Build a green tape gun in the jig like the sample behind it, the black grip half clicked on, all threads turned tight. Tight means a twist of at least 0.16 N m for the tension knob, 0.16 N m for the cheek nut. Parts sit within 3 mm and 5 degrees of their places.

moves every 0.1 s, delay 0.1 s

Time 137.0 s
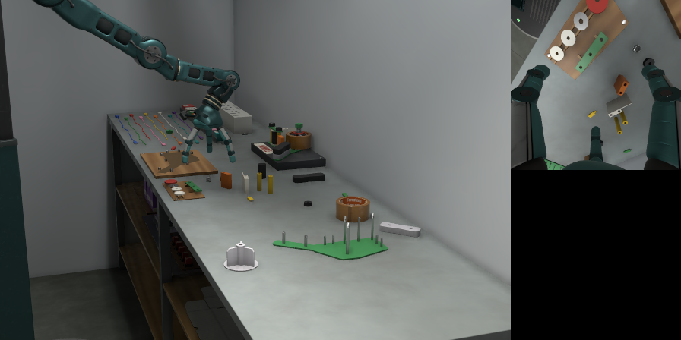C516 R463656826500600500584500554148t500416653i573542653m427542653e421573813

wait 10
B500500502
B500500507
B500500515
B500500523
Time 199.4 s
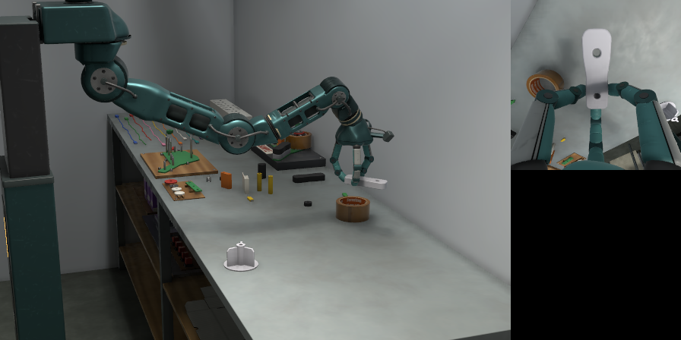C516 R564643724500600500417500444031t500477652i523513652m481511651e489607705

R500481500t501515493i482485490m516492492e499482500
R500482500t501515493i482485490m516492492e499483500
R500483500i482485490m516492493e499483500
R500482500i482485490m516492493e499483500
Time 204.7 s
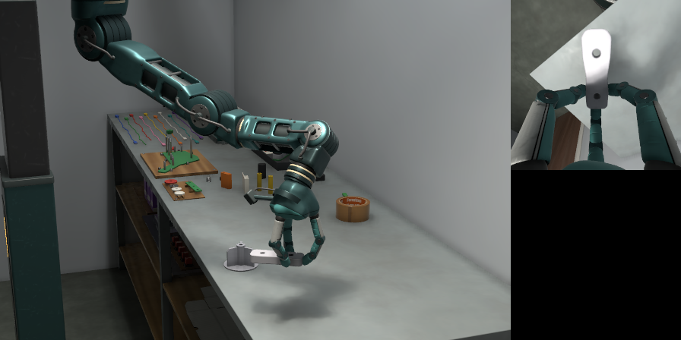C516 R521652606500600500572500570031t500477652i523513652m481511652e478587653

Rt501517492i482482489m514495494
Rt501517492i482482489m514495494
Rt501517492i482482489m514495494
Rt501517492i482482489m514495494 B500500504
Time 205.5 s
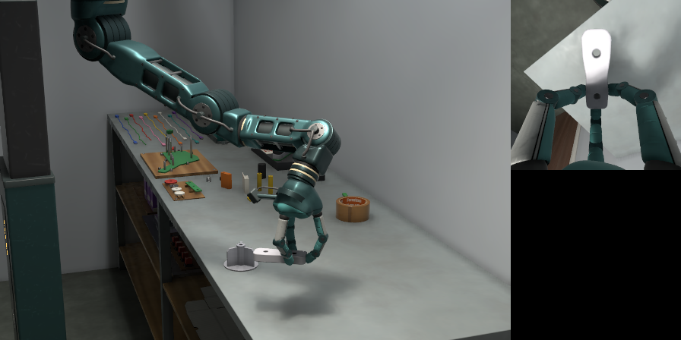C516 R524652611500600500569500573031t500477652i523513652m481511652e479586656

Rt501517492i483482489m513495494 B497500539
Rt501517492i482482489m513495494 B497500545
Rt501517492i482482489m513495494 B497500551
Rt501517492i483482489m513495494 B497500557
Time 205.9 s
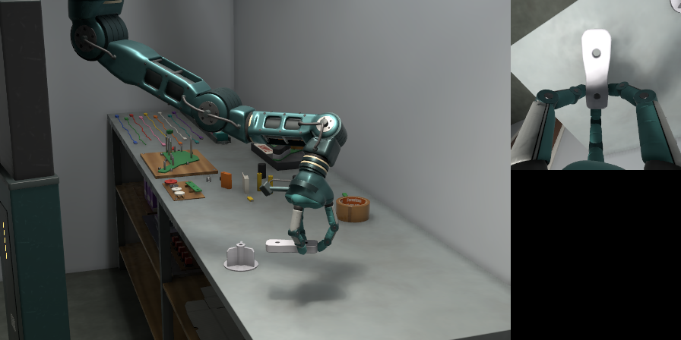C516 R532651628500600500558500581031t500477652i523513652m481511652e481587667

Rt501517492i483482489m513495494 B496500562
R500500501t501517492i483482489m513495495 B496500568
Rt501517492i483482489m513495495 B495500572
R500499501t501517492i483482489m513495495 B495500576
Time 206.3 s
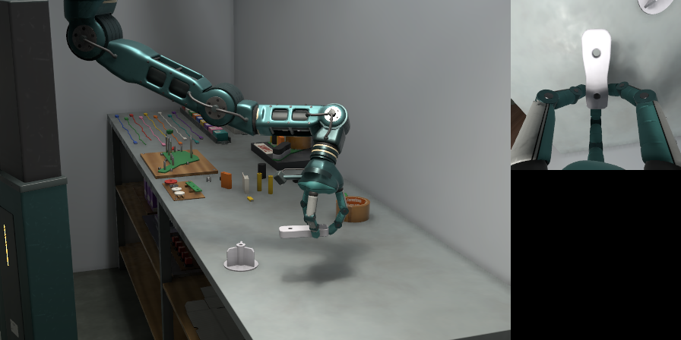C516 R539652656500600500541500591031t500477652i523513652m481511652e482587684

Rt501517492i483482489m513495494 B495500579
Rt501517492i483482489m513495494 B495500582
R500500501t501517492i483482489m513495494 B495499585
Rt501517492i483482489m513496495 B494499586
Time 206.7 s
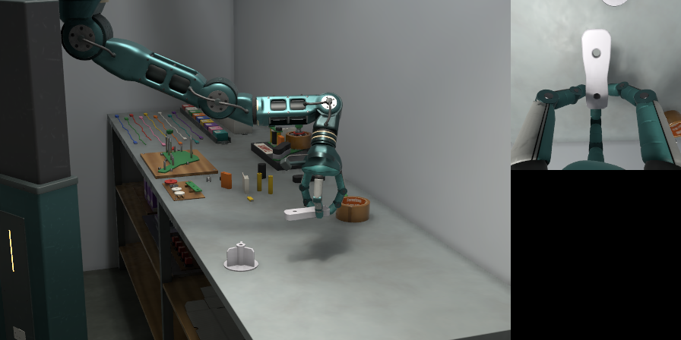C516 R540651690500600500519500598031t500477652i523513652m481511652e478587703

Rt501517492i483481489m513496495 B494499588
Rt501517492i483481489m513496495 B494499588
Rt501517492i483481489m513496495 B495499588
Rt501517492i483481489m513496495 B495499587
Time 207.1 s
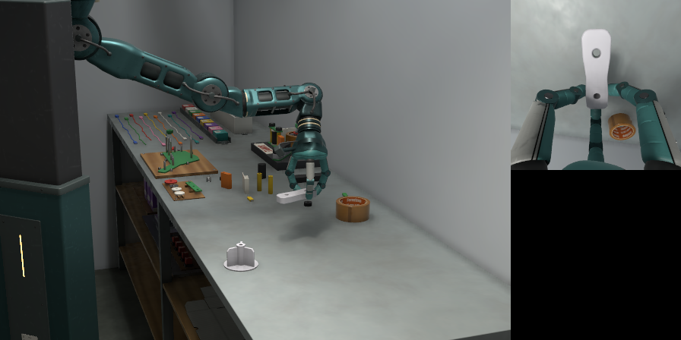C516 R532651726500600500493500600031t500477652i523513652m481511652e469587723

Rt501517492i483481489m513496495 B495499586
Rt501517492i483481489m513496495 B494499583
Rt501517492i483481489m513496495 B494499580
Rt501517492i483481489m513496495 B495500578
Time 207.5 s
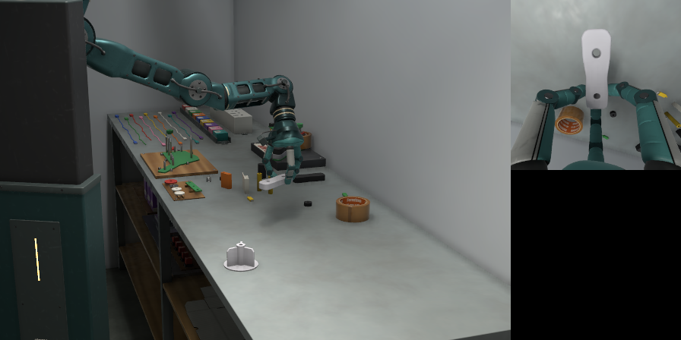C516 R517651757500600500469500595031t500477652i523513652m481511652e455587739

Rt501517492i483481489m513496495 B496500575
Rt501517492i483481489m513496495 B496500571
Rt501517492i483481489m513496495 B496500566
R500500499t501517492i483481489m513496495 B496500561
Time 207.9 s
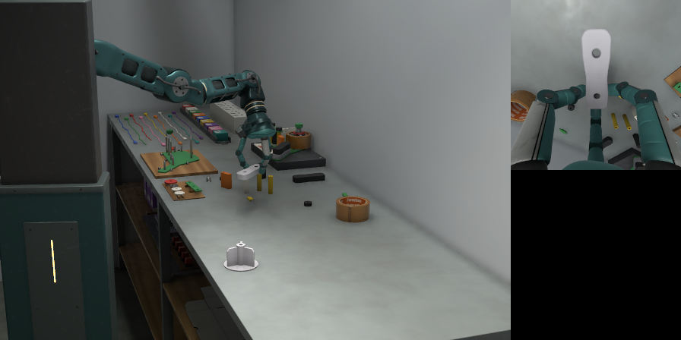C516 R497651781500600500450500587031t500477652i523513652m481511652e441587750

Rt501517492i483481489m513496495 B496500556
Rt501517492i483481489m513496495 B497500550
Rt501517492i483481489m513496495 B498500543
R501500500t501517492i483481489m513496495 B498500537
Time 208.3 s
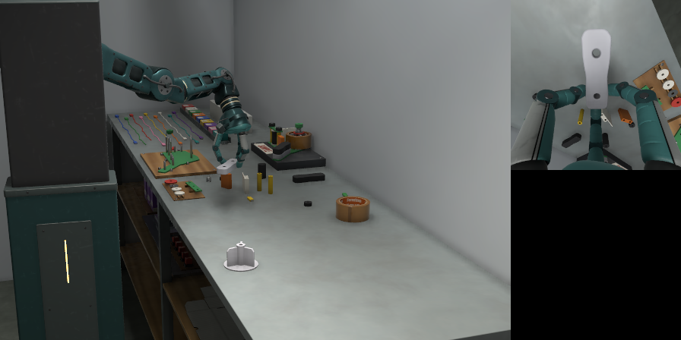C516 R481651794500600500438500578031t500477652i523513652m481511652e430587756

Rt501517492i483481489m513496495 B498500530
Rt501517492i483481489m513496495 B498500524
Rt501517492i483481489m513496495 B499500516
R501499499t501517492i483481489m513496495 B499500509
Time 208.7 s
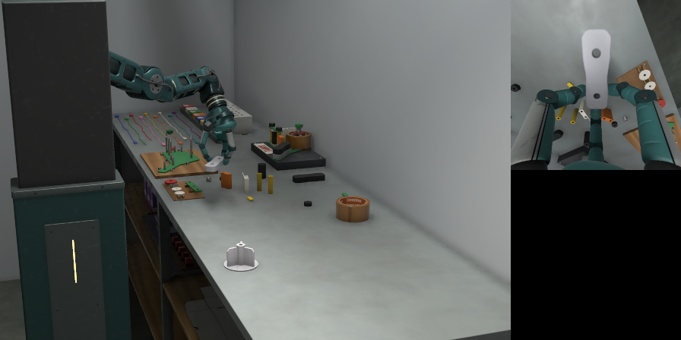C516 R472651800500600500432500573031t500477652i523513652m481511652e424587758

Rt501517492i483481489m513496495
R501500500t501517492i483481489m513496495
Rt501517492i484481489m513497495
Rt501517492i484481489m513497495
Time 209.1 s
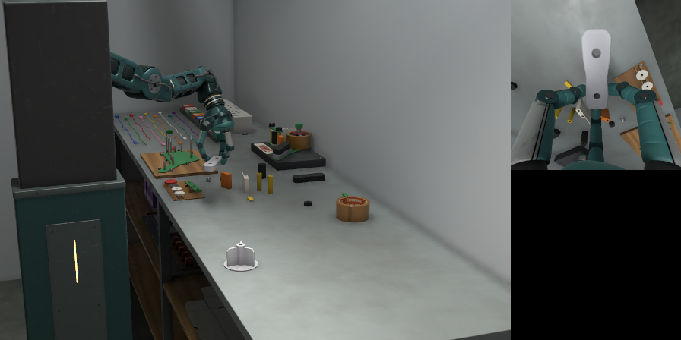C516 R472651800500600500432500573031t500477652i523513652m481511652e424587758

Rt501517492i484481489m513497495
Rt501517492i483481489m513497495
Rt501517492i483481489m513497495
Rt501517492i484481489m513497495
Rt501517492i484481489m513497495
Rt501517492i484481489m513497495
Rt501517492i483481489m513497495
Rt501517492i483481489m513497495 B504500500
Rt501517492i484481489m513497495 B511500499
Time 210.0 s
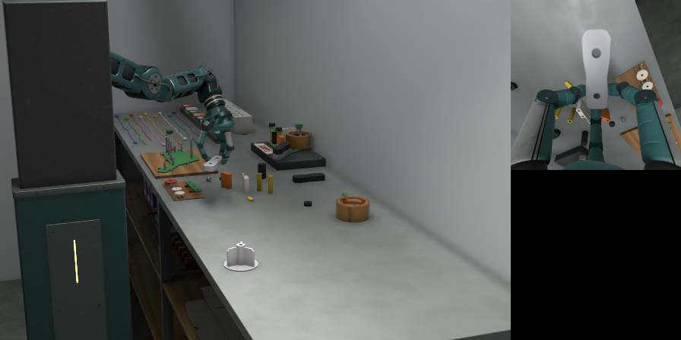C516 R472651800500600501432499573031t500477652i523513652m481511652e424587758

Rt501517492i484481489m513497495 B520500499
Rt501517492i484481489m513497495 B529500498
Rt501517492i483481489m513497495 B538500498
Rt501517492i483481489m513497495 B545500497
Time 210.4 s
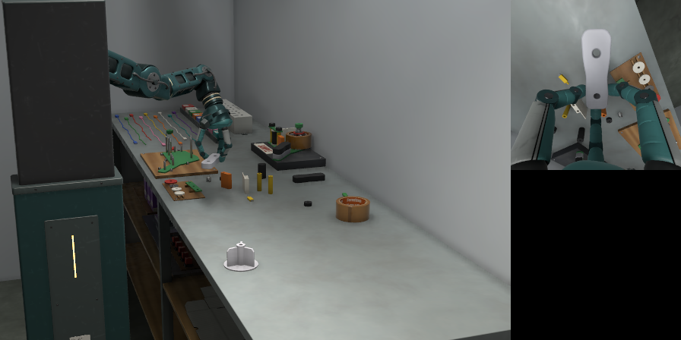C516 R469651810500600501432499573031t500477652i523513652m481511652e421587769

Rt501517492i484481489m513497495 B551500497
Rt501517492i484481489m513497495 B557500496
Rt501517492i484481489m513497495 B563500496
Rt501517492i484481489m513497495 B567500496
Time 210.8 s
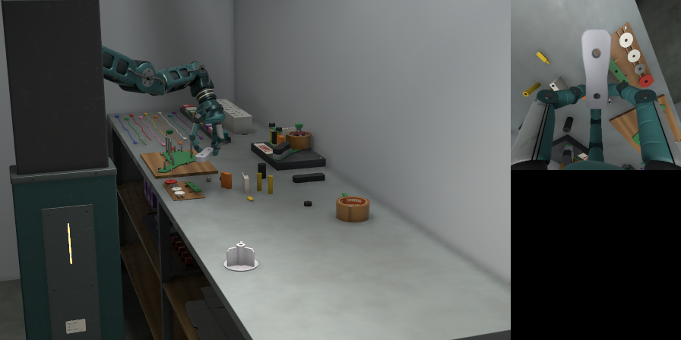C516 R463651832500600501433499574031t500477652i523513652m481511652e414587791

Rt501517492i484480489m513497495 B571500495
Rt501517492i484480489m513497495 B573500495
Rt501517492i484481489m513497495 B573499495
Rt501517492i484481489m513497495 B573500495
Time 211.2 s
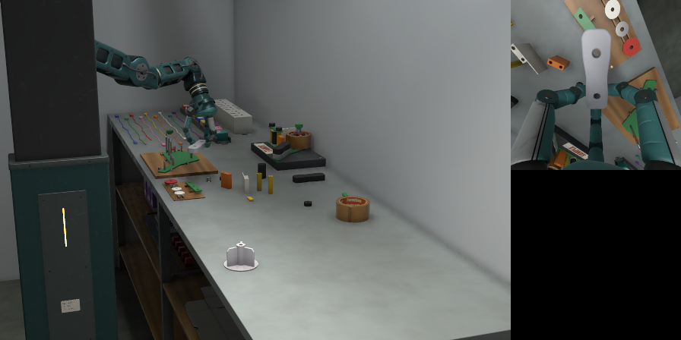C516 R454651860500600500434500575031t500477652i523513652m481511652e405587819

Rt501517492i484481489m513497495 B572500496
Rt501517492i484480489m513497495 B569500497
Rt501517492i484480489m513497495 B565500495
Rt501517492i484481489m513497495 B561500496
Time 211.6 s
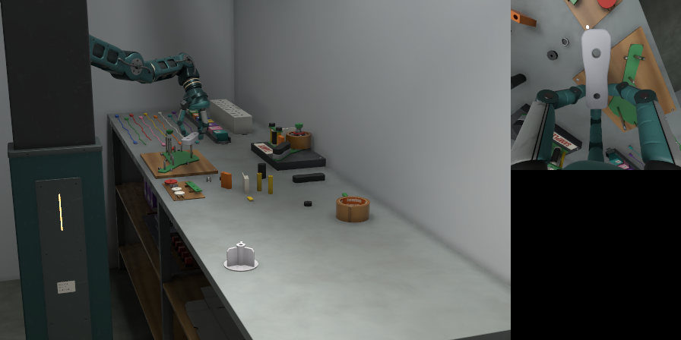C516 R447652887500600500434500576031t500477652i523513652m481511652e397587846

Rt501517492i484481489m513497495 B556500496
Rt501517492i484481489m513497495 B550500496
Rt501517492i484480489m513497495 B542500497
Rt501517492i484480489m513497495 B535500498
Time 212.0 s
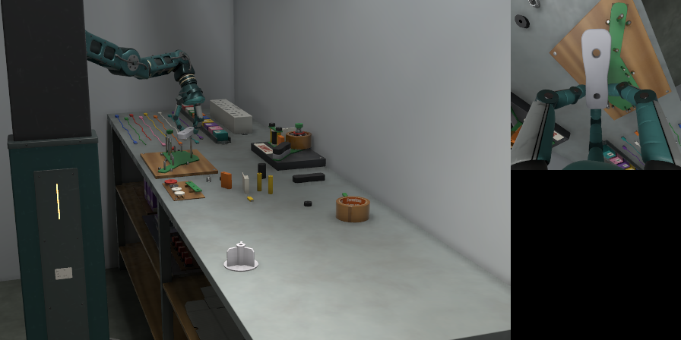C516 R442652906500600500435500576031t500477652i523513652m481511652e392587866

Rt501517492i484481489m514497495 B526500498
Rt501517492i484481489m514497495 B518500499
Rt501517492i484480489m514498495 B508500500
Rt501517492i484480489m514498495
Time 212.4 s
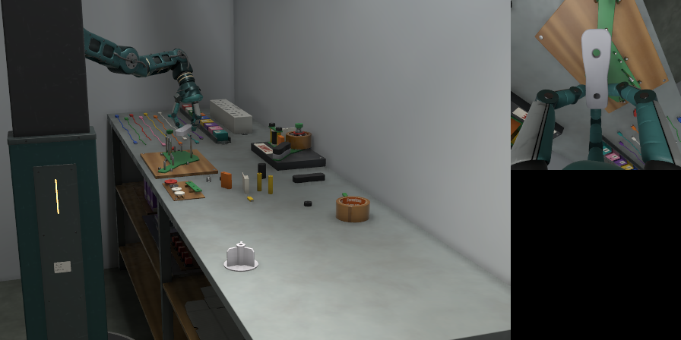C516 R440652914500600500436500576031t500477652i523513652m481511652e390587874

Rt501517492i484480489m514498495
Rt501517492i484480489m514498495
Rt501517492i484480489m514498495
Rt501517492i484480489m514498495
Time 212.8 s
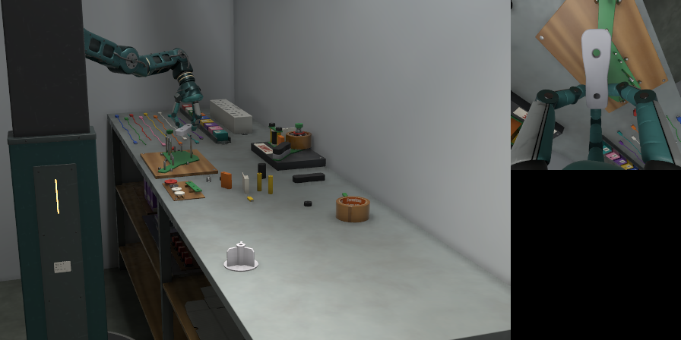C516 R440651913500600501436499576031t500477652i523513652m481511652e390587874

Rt501517492i484480489m514498495
Rt501517492i484480489m514498495
Rt501517492i484480489m514498495
Rt501517492i484480489m514498495
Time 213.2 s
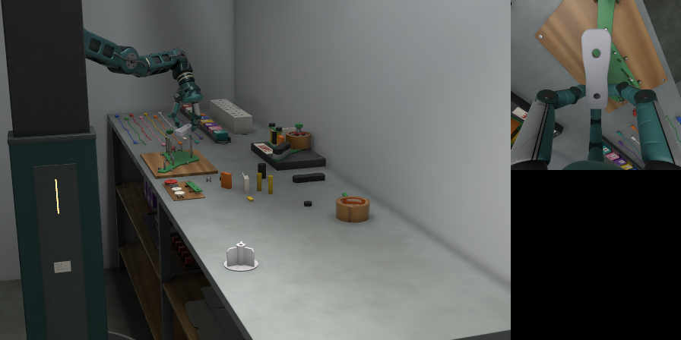C516 R440651913500600500435500576031t500477652i523513652m481511652e390587874

Rt501517492i484480489m514498495
R499501499t501517492i484480489m514498495
R495505492t501517492i484480489m514498495
R490510483500501501500t501517492i484480489m514498495
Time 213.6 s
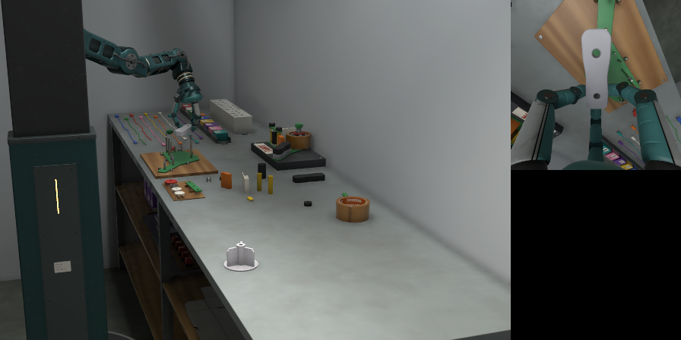C516 R439652912500600500435500576031t500477652i523513652m481511652e389590872

R482516471500502501500t501517492i484480489m514498495
R478521464499503501500t501517492i484480489m514498495
R477526462499503501500t501517492i484480489m514498495
R481526469t501517492i484480489m514498495
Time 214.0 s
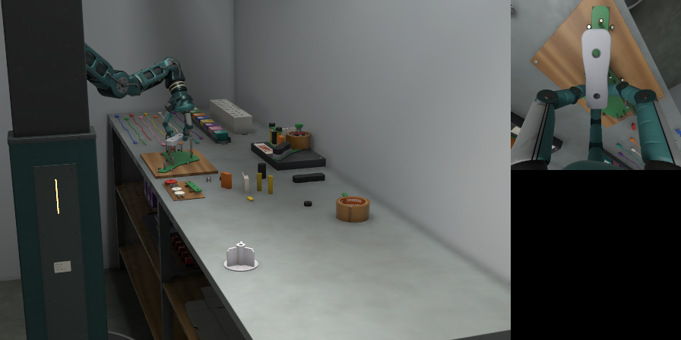C516 R431660899499600500438499579031t500477652i523513652m481511652e381609860

R487523480499501501500t501517492i484480489m514498495
R494517490t501517492i484480489m514498495
R498511497t501517492i484480489m514498495
R500506499t501517492i484480489m514498495
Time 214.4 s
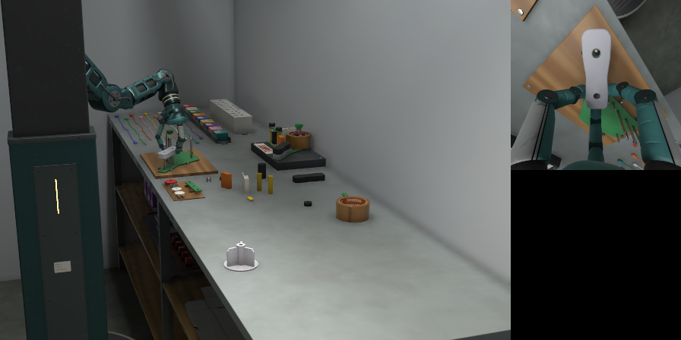C516 R428668893498600499439499579031t500477652i523513652m481511652e378615855

R500503500t501517492i484480489m514498495
Rt501517492i484480489m514498495
Rt501517492i484480489m514498495
R500500500t501517492i484480489m514498495
Rt501517492i484480489m514498495
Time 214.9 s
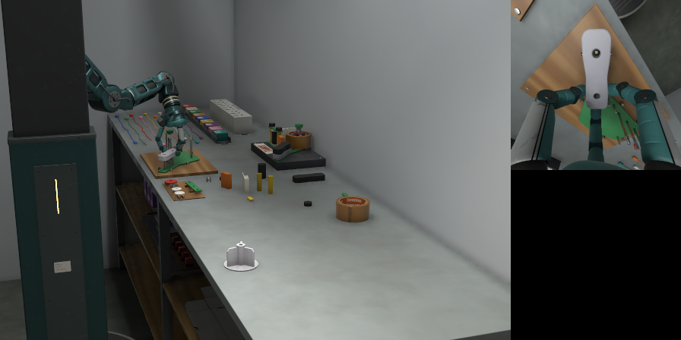C516 R428669893498600499439499579031t500477652i523513652m481511652e378615855

Rt501517492i484480489m514498495
Rt501517492i484480489m514498495
Rt501517492i484480489m514498495
Rt501517492i484480489m514498495
Rt501517492i484480489m514498495
Rt501517492i484480489m514498495
R500500500500500499500t501517492i484480489m514498495
Rt501517492i484480489m514498495
R499501501499500498500t501517492i484480489m514499495
Rt501517492i484480489m514499495
R499501501499500499500t501517492i484480489m514499495
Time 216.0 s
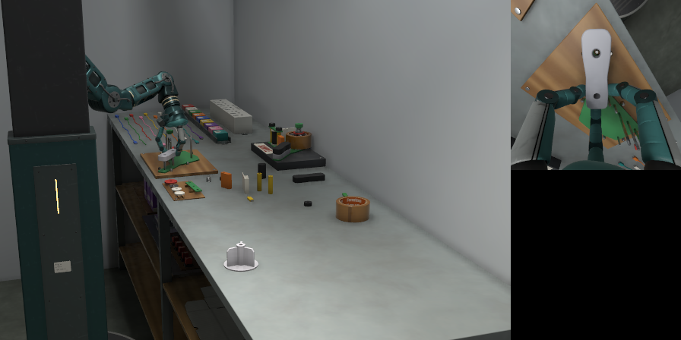C516 R428669893500600498439501579031t500477652i523513652m481511652e377615855

R500501500499500499500t501517492i484480489m514499495
R500502500t501517492i484480489m514499495
R500503500500500499500t501517492i484480489m514499495
R500504500t501517492i484480489m514499495
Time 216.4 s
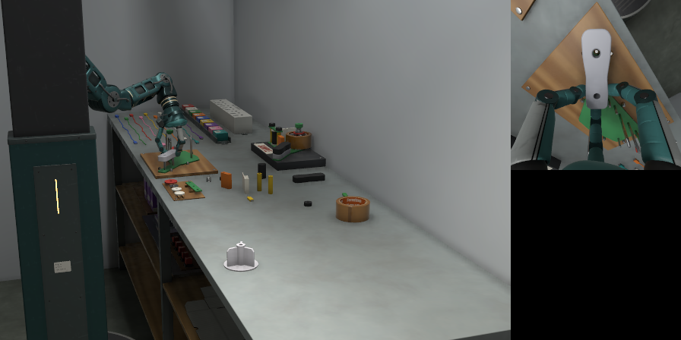C516 R428670893501600498439503579031t500477652i523513652m481511652e377615856

R500505500t501517492i484480489m514499495
R500507500t501517492i484480489m514499495
R500509500t501517492i484480489m514499495
R500512500t501517492i484480489m514499495
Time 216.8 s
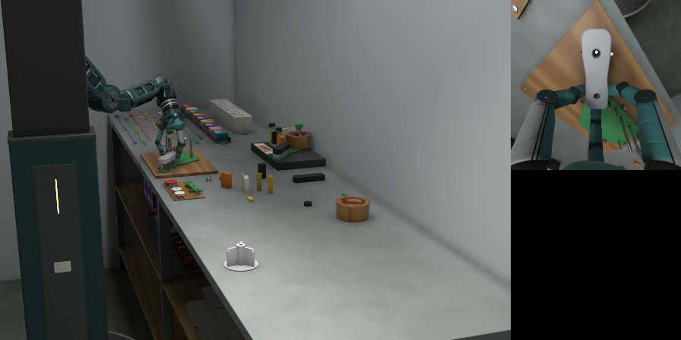C516 R428673893501600498439503579031t500477652i523513652m481511652e377615856

R500513500t501517492i484480489m514499495
R500510500t501517492i484480489m514499495
R500506500t501517492i484480489m514499495
Rt501517492i484480489m514499495
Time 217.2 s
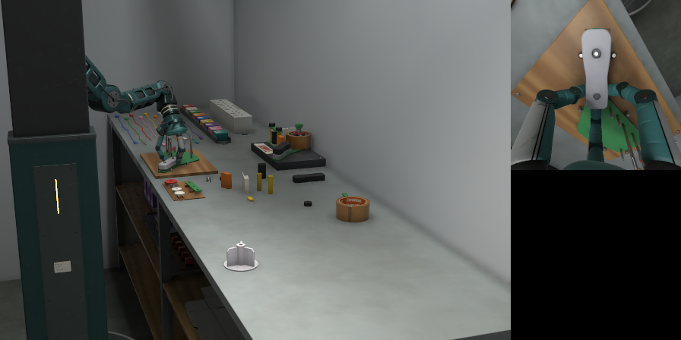C516 R428677893501600498439503579031t500477652i523513652m481511652e377615856

Rt501517492i484480489m514499495
Rt501517492i484480489m514499495
Rt501517492i484480489m514499495
Rt501511495i488489494m509499497
Rt500503499i497497499m502500499
Rt500499500i501500500m499500500
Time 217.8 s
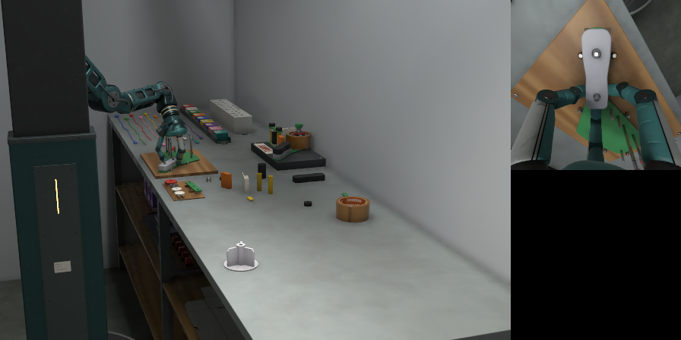C516 R428678893502600498439503579032t500477652i523513652m481511652e377615856

Rt500499500m499501500
Rt500499500i501501500m498501500
Rt500498500i501501500m498501500
Rt500496500i503502500m497502500
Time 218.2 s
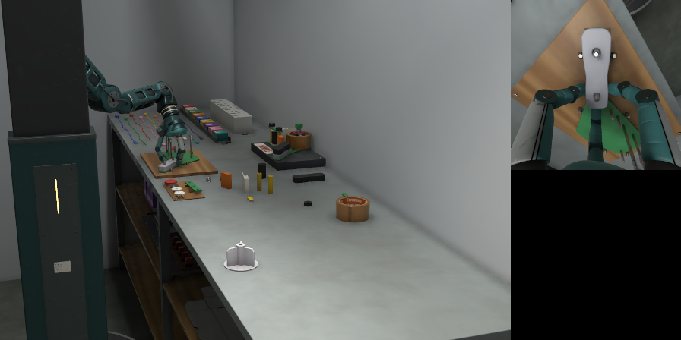C516 R428678893502600498439503579037t500474653i525515652m478512652e377615856

Rt500497499
Rt500497500i501501500m497502500
Ri499500500
Rt500499500m498501500
hold
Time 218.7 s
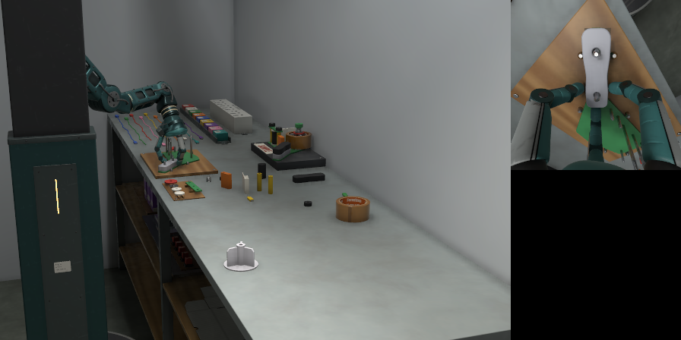C516 R428678893502600498439503579044t500470652i527515652m474515652e377615856

hold
R498492501500499500500
R494483503500497500500
R484474510500491500500
R473471517500485500500
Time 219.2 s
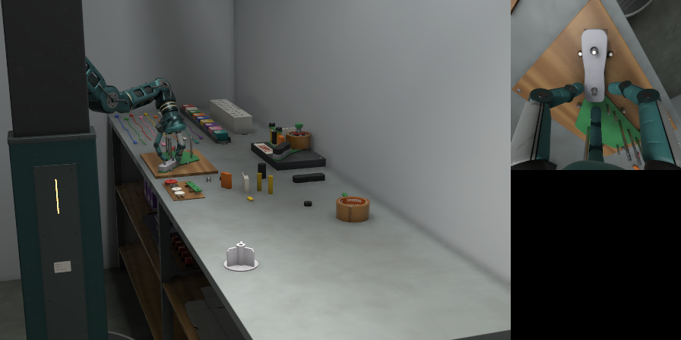C516 R425672895502600498434503576044t500470652i527515652m474515652e374616855

R462472524500479500500
R455476528500475501500
R451479531500472501500
R450482531500472501500
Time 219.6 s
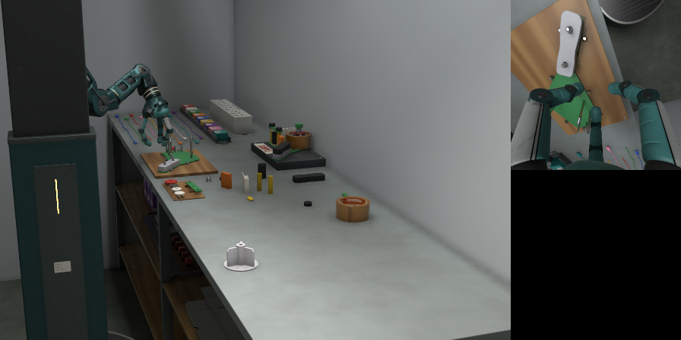C516 R407661906502600499413502549044t500470652i527515652m474515652e364619857

R451483531501472501500
R451483532501472501500
R451483532500472501500
R452483531500472502500
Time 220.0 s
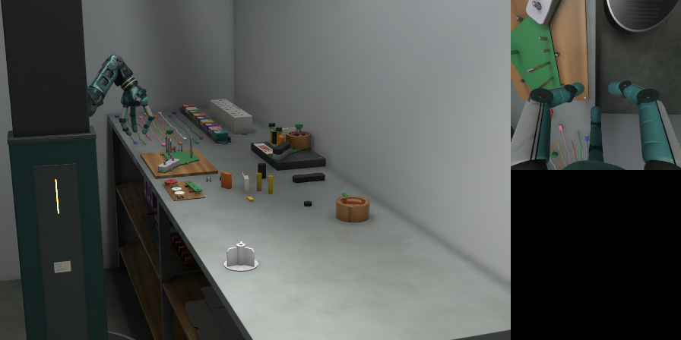C516 R386654919502600499400502510044t500470652i527515652m474515652e354619861

R459487526500476502500
R469493520501482501500
R481500512501489501500
R490504506500495501500
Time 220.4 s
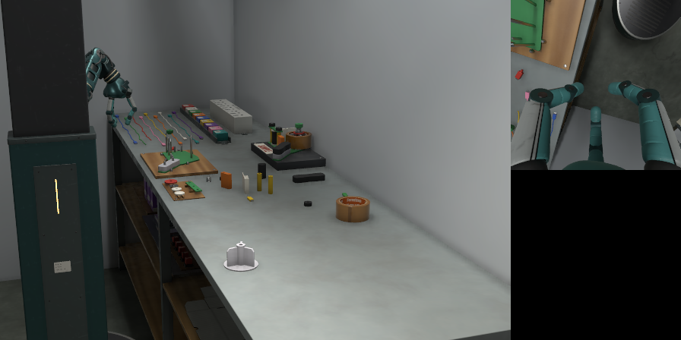C516 R372650928500600500402500482044t500470652i527515652m474515652e349617864

R497505502500498500500
hold
hold
hold
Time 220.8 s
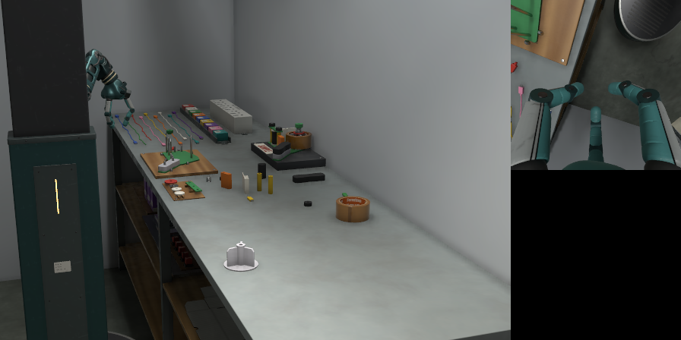C516 R371652928500600500402500480044t500470652i527515652m474515652e348618864

B500500499
B500500494
B501500487
B501500478
B502500471
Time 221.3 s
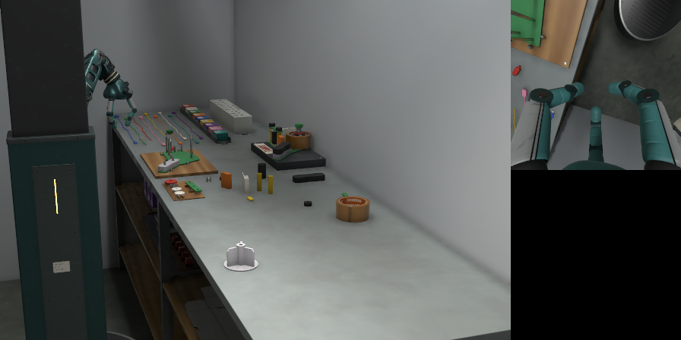C516 R376652928500600500401500484044t500470652i527515652m474515652e351618864

B502500465
B503500459
R501500500 B503500452
B503500446
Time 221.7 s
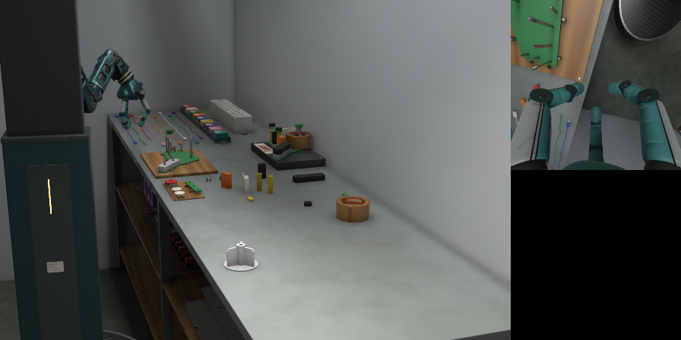C516 R391652925500600500400500495044t500470652i527515652m474515652e359618864

B503500440
B504500436
B505500431
B505500427
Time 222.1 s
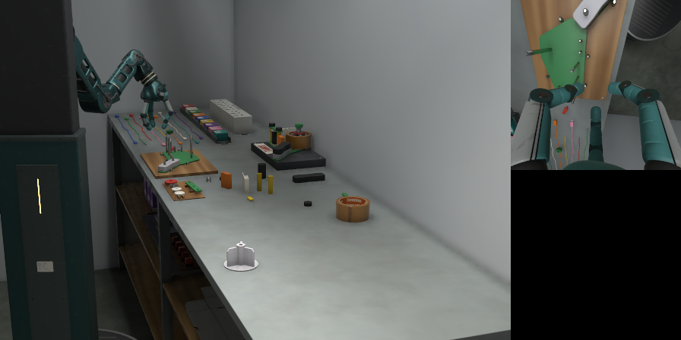C516 R415652916500600500401500514044t500470652i527515652m474515652e372618863

R500500500 B505500423
B505500419
B505500417
R501500499 B505500414
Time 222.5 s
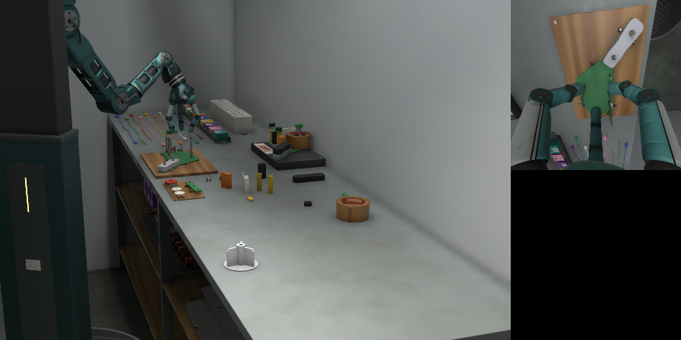C516 R441652900500600500407500536044t500470652i527515652m474515652e387618858

B505499413
B505499411
B505499412
B506499412
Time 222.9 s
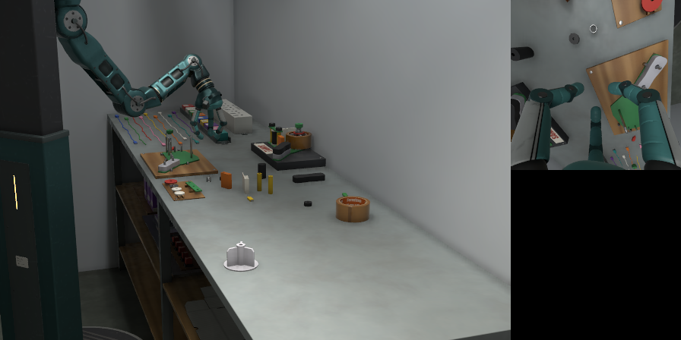C516 R465652875500600500419500559044t500470652i527515652m474515652e402618848

B506499413
B505499414
B505499417
R499499500 B505499420
